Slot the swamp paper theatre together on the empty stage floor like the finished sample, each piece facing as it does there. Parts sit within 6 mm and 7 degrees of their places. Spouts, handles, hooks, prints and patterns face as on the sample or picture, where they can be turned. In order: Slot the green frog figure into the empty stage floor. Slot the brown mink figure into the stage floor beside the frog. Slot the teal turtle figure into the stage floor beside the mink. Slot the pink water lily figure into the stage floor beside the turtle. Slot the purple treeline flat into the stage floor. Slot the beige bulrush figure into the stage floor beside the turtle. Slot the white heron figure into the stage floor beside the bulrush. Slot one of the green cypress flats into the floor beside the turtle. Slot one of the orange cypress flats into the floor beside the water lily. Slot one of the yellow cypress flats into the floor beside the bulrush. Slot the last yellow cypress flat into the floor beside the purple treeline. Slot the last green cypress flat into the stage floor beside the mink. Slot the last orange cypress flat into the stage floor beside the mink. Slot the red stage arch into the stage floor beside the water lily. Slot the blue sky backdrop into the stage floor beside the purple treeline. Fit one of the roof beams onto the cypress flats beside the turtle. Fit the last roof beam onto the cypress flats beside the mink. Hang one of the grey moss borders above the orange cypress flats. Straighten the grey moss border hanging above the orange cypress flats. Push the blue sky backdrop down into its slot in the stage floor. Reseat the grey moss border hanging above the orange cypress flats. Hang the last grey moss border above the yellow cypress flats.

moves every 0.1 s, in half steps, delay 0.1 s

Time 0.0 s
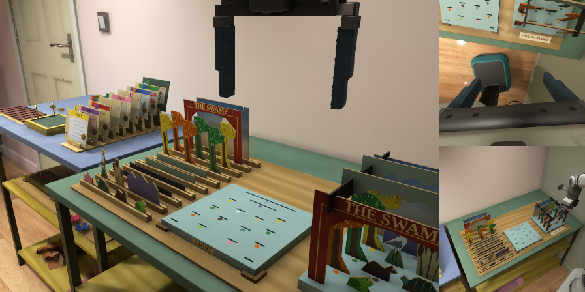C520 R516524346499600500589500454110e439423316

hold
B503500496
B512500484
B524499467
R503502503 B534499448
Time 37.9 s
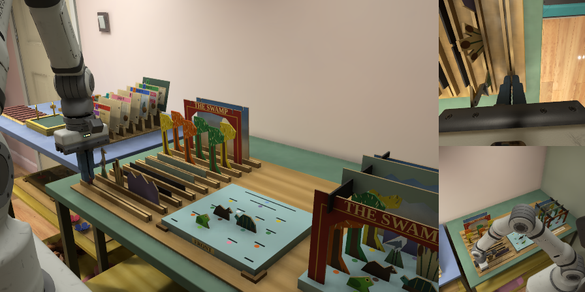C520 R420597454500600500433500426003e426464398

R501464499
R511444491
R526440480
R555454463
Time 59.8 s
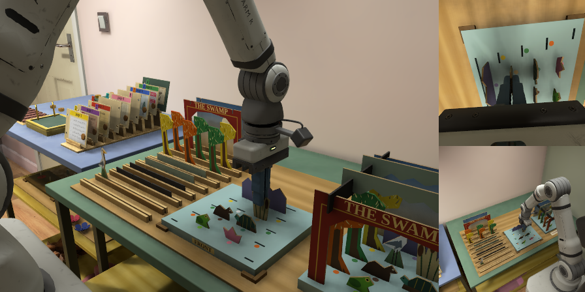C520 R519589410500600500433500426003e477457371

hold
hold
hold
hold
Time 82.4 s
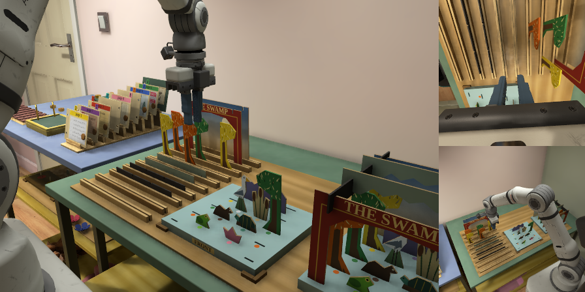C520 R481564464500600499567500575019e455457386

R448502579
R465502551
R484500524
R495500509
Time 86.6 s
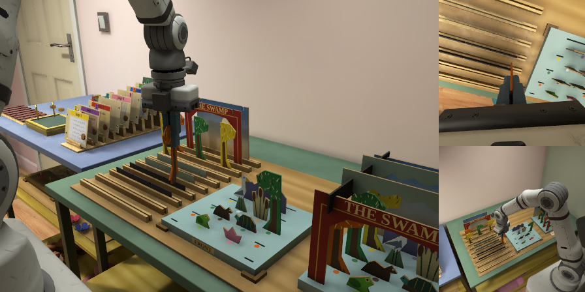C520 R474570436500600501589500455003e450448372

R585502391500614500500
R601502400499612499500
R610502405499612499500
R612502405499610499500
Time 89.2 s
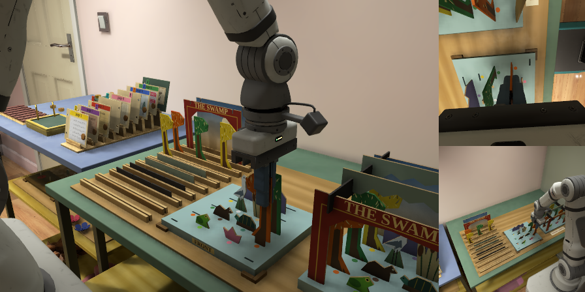C520 R518577387501600499434500425003e468446354

R500510500
R500510500
R500510500
R500506500
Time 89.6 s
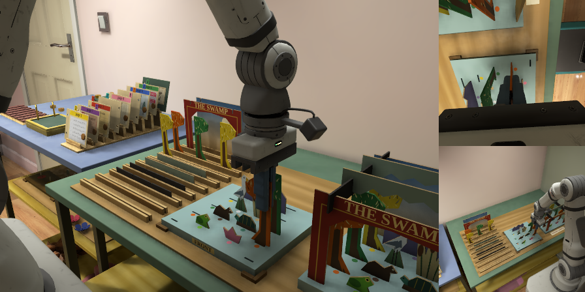C520 R518579387501600499434500425003e470447355

R500504500
hold
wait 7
R500500500500500500513
hold
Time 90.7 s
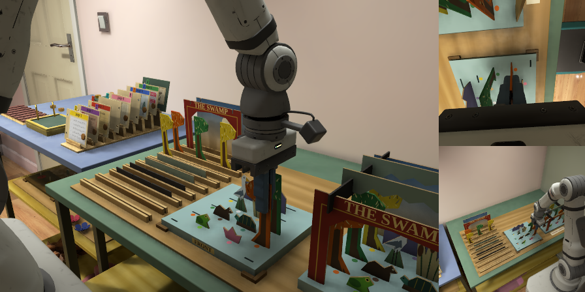C520 R518580387501600499434500425003e470448355

hold
hold
hold
hold
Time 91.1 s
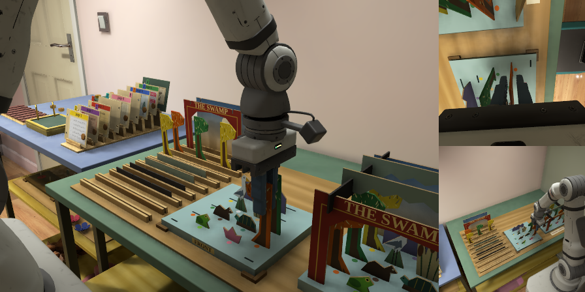C520 R518580388501600499434500425016e470448355

R500482500
R500462500
R499430499
R496410504
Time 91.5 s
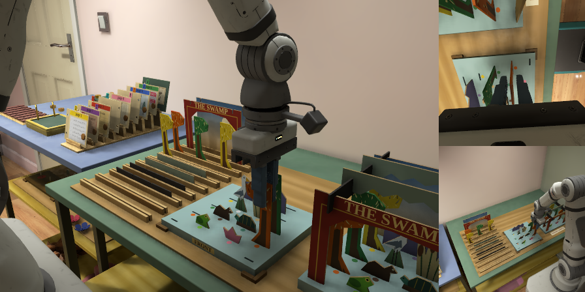C520 R518575388501600499434500425016e468446354

R487406521
R475424540
R457456569
R443484594
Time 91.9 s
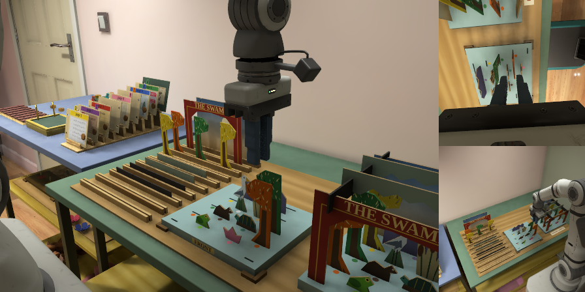C520 R515558393501600499434500425016e458442348

R432502611501500501500
R428510616
R428510616
R428512616501500501503
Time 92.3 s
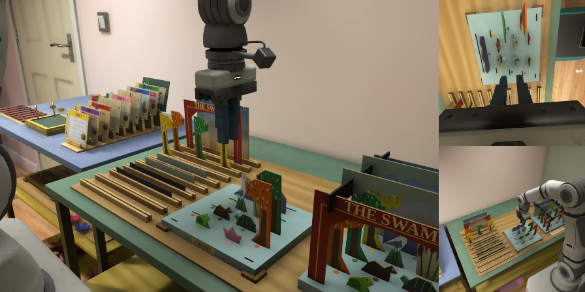C520 R501558415501600499434500425016e455443355

R428510616
R427510617
R427510617
R427512617
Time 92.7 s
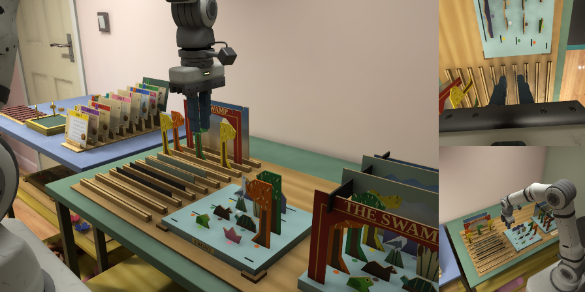C520 R487560438501600499434500425019e453447368

R430512617
R428512616500500503500
R428510616
R430510614503500503500
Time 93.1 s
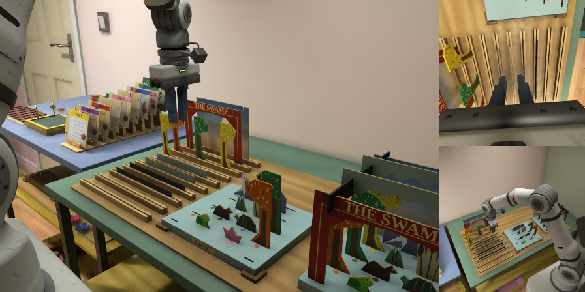C520 R473562461501600499434499425019e450454383

R435510608
R441508595
R456506573
R470504548
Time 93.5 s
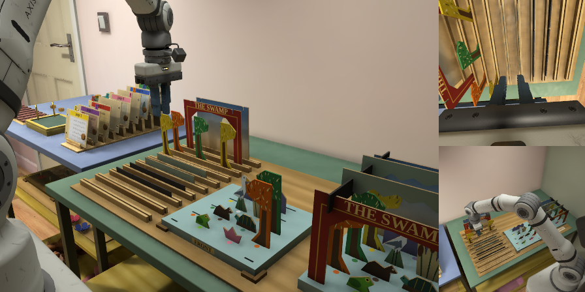C520 R461564482500600500434500425019e446465398

R486502522
hold
hold
hold
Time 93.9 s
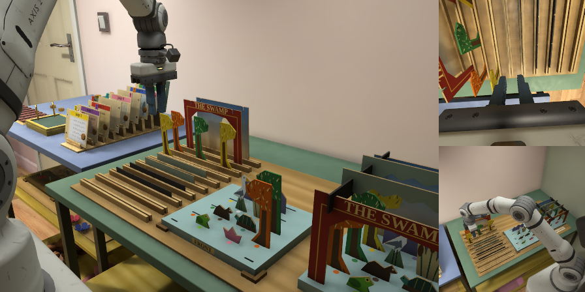C520 R458565486500600500434500425019e445469402

hold
R502490515
R503482532
R504480555
R506488565
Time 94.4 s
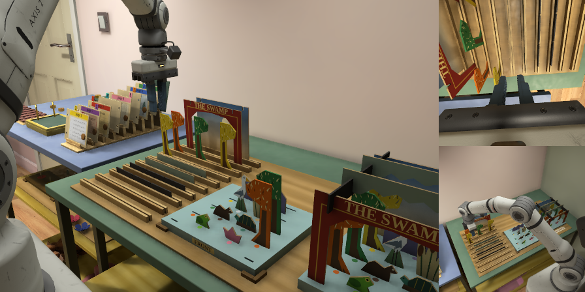C520 R459563489500600500434500425019e445470403

R505516558
R503550538
R502576518
R502584507
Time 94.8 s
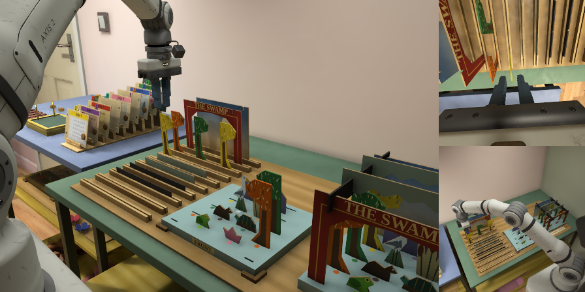C520 R460566500500600500434500425019e446481412

R500574500
R499552499
R500526500
hold
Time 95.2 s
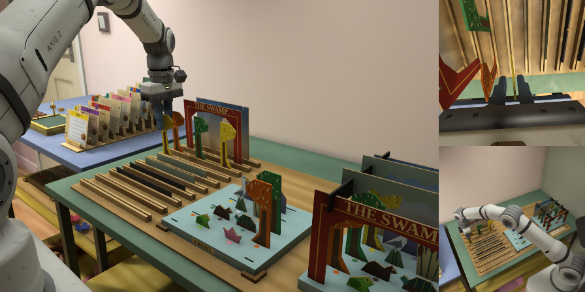C520 R460580501500600500434500425019e447487415

hold
R500498500500500500481
hold
hold
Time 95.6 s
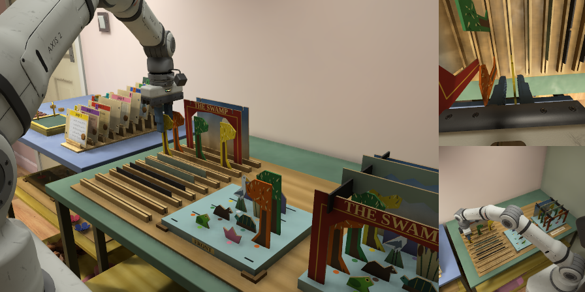C520 R460581501500600500434500425019e447487416

hold
hold
hold
hold
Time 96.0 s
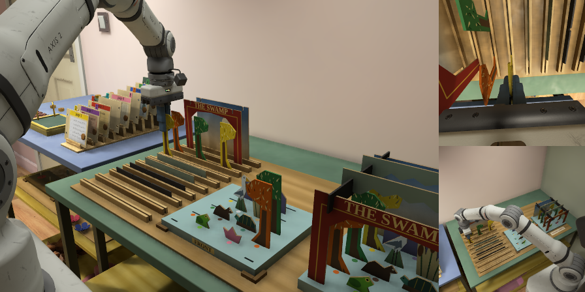C520 R460581501500600500434500425003e447487416

hold
R499482499
R500462497
R505440488500492500500
R513434474500478500500
R527452449500456500500
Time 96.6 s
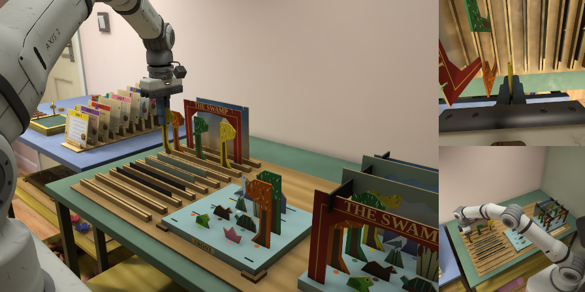C520 R460575500500600500435500424003e446484414

R540478423500436500500
R553498399500416500500
R562502383499402499500
R564502375499392499500
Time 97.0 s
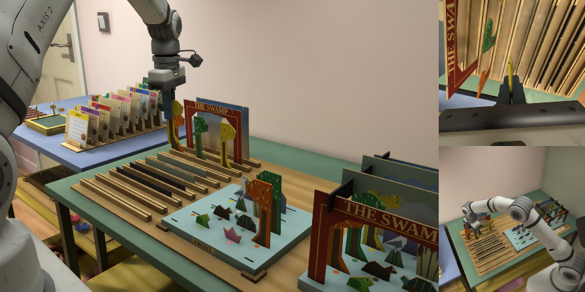C520 R467569486499600501471500404003e449471403

R565502373499390499500
R567504375499390499500
R570504374497392500500
R577504378497390500500
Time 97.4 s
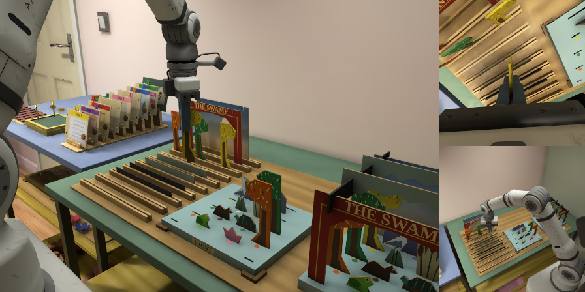C520 R480570461499600500544501410003e454459388

R586504386499390499500
R596504396499390499500
R604504402497390497500
R610504405497390497500
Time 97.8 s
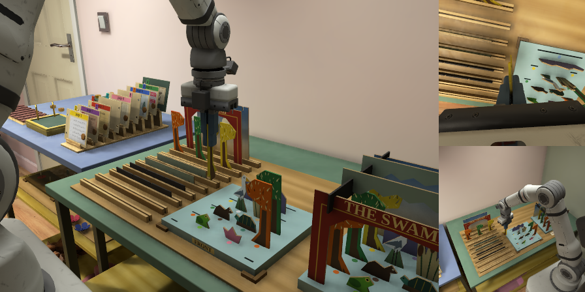C520 R496570438499600499593501464003e460453376

R610504408497392497500
R604504411497396497500
R598504418497404497500
R580504432499422499500
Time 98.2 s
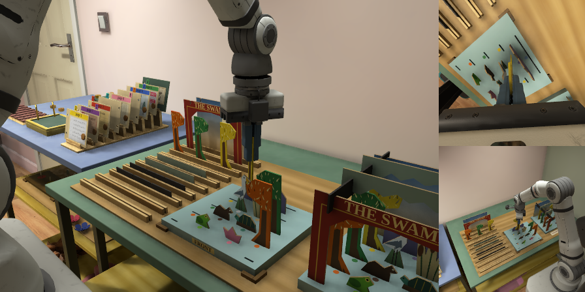C520 R517571419500600498593500537003e469452368

R561504450499440499500
R535512473500464497500
R516518488500484497500
R505516497500496500500
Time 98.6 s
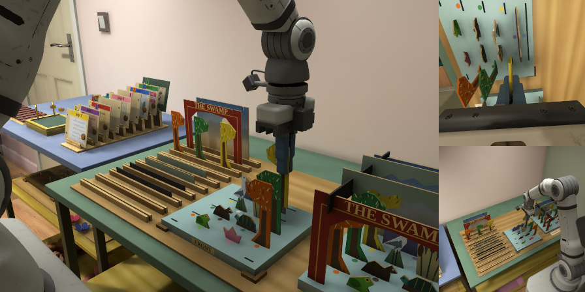C520 R530573408502600498568500573003e475452364

R501508499500498500500
hold
R500502500
hold
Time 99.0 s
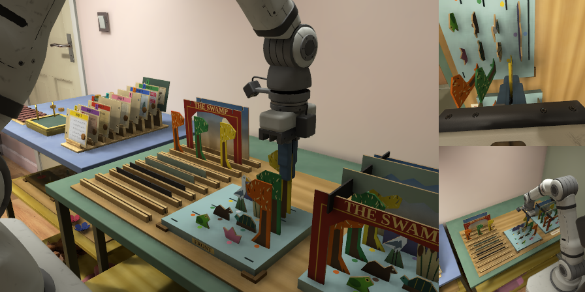C520 R530575407502600498567500575003e476453365

hold
hold
hold
R499502499
R499504499
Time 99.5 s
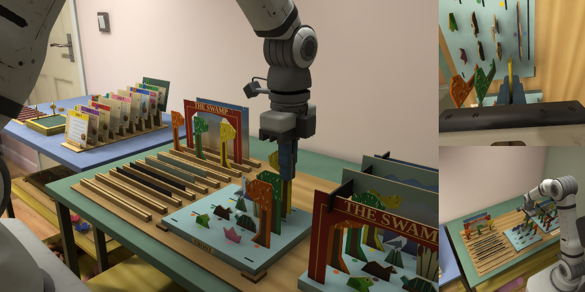C520 R530575408502600498567500574003e476453365

R499506499
R500508500
R500510500
R500510500
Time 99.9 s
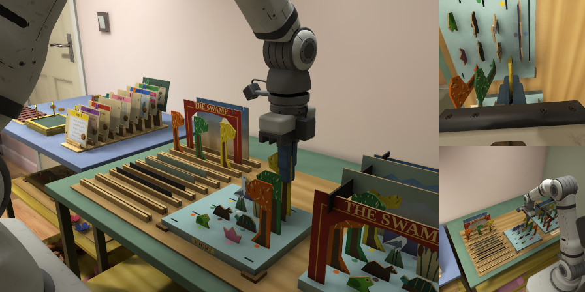C520 R530576407502600498567500574003e476454365

R500508500
R500508500
R500510500
R500510500
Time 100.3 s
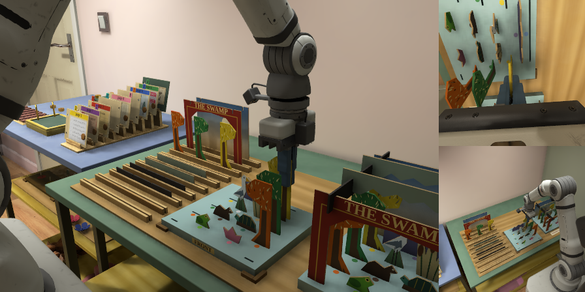C520 R530578407502600498567500574003e477455366

R500508500
hold
hold
hold
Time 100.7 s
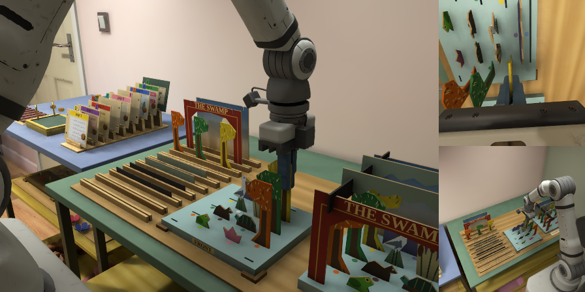C520 R530580407502600498567500575003e478455366

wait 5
R500500500500500500513
hold
hold
hold
hold
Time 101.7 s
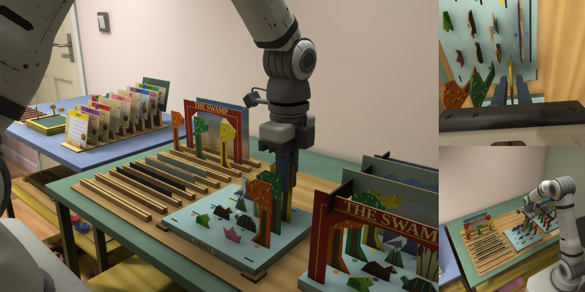C520 R530580407502600498567500574016e478455366

hold
hold
hold
R499484499
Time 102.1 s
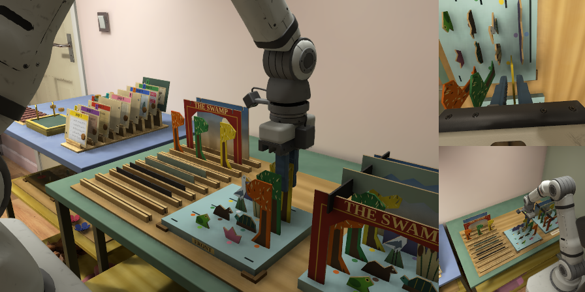C520 R530580407502600498567500574016e478455366

R499464499
R500432500
R499410504
R490408518
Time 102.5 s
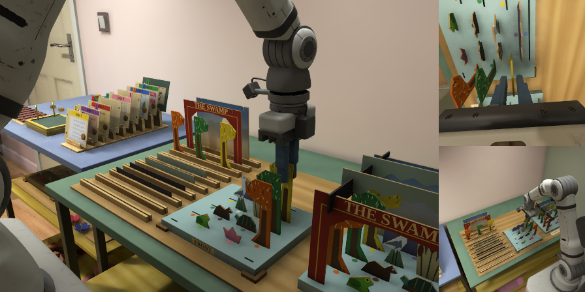C520 R530573407502600498567500574016e475453364

R478424537
R462458566
R450486592500500503503
R439508609
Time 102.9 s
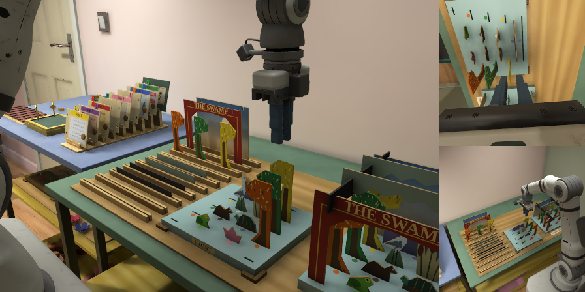C520 R526558414502600499567500574016e468449362

R437514615501500501500
R435516617
R437514615501500501500
R438516617503500503500
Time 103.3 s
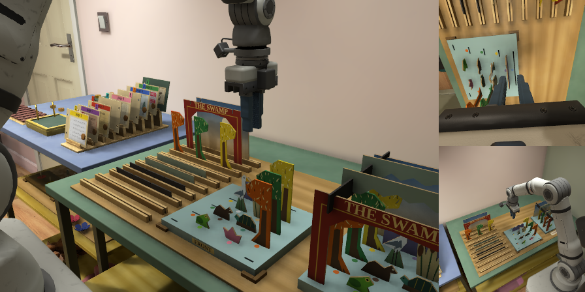C520 R514560437501600498567500574019e466453374

R437516615
R441514608
R447512595
R461508570
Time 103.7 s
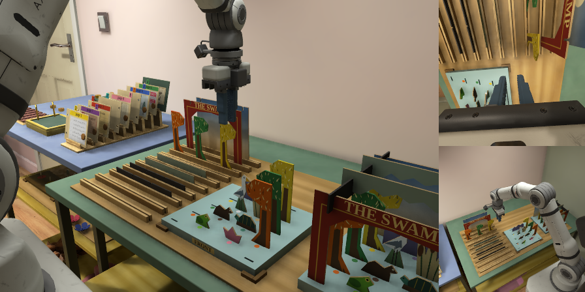C520 R502563460501600499567500574019e463461387

R474506547501500501500
R487502523
hold
hold
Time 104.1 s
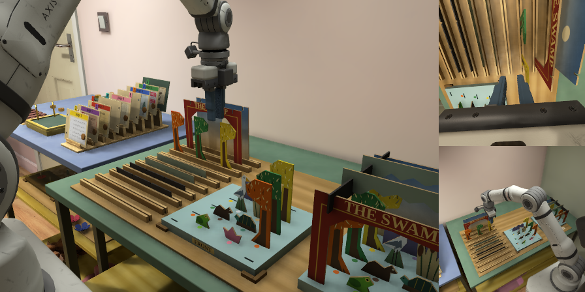C520 R496565471500600499567500574019e462466394

hold
hold
R511488512
R520482523
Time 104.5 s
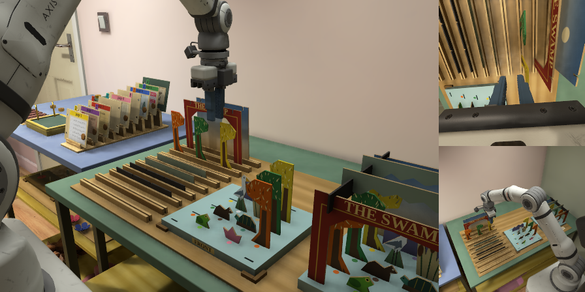C520 R496565471500600500567500574019e462466394

R527498530
R524528527
R515562519
R508584510
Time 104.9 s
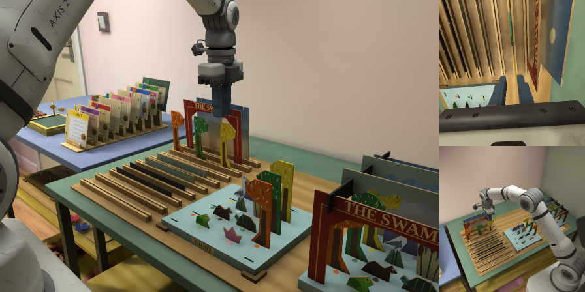C520 R501565476500600500567500574019e465471398

R501580501
R500560500
R499530499
R499512499
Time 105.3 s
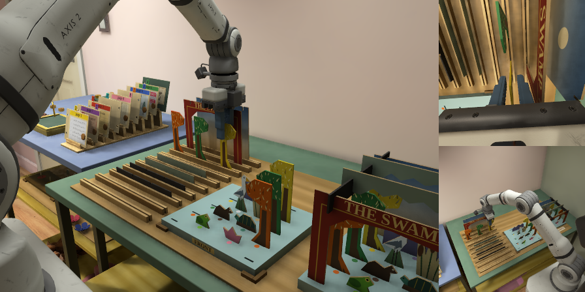C520 R502580477500600500567500574019e467477403

hold
R500498500500500500481
hold
hold
hold
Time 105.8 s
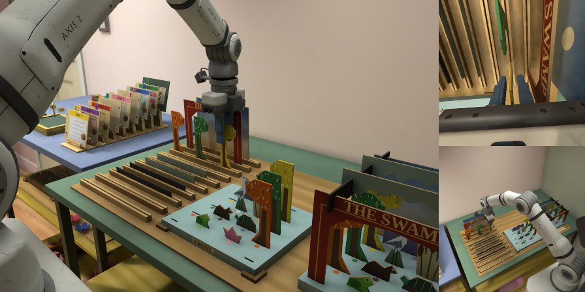C520 R502581477500600500567500574018e467478403

hold
hold
hold
hold
